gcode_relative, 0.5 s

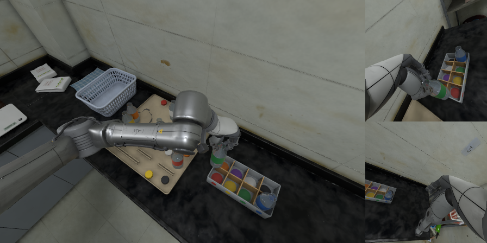R 631 -151 1206, 0 0 -100, 100 0 0, 104, tips 9 -10 133, 25 112 135, 7 113 135, -11 113 131. L 703 217 974, 0 -1 -100, -93 37 0, 18, tips 16 -32 134, 26 -64 135, 7 -68 135, -11 -46 60. Base. Camera 451 71 1470, 33 50 -80, 81 -58 -3

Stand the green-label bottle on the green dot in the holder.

T1 G91 G1 X0.0 Y-0.4 Z-0.1
T2 G91 G1 X18.9 Y-110.2 Z11.8 A-0.3 B-0.2 C-2.3 S3.0
T2 M100 (thumb) -0.5 2.0 0.9
T2 M100 (index) 0.0 -1.0 0.5
T2 M100 (middle) 0.1 -1.0 0.5
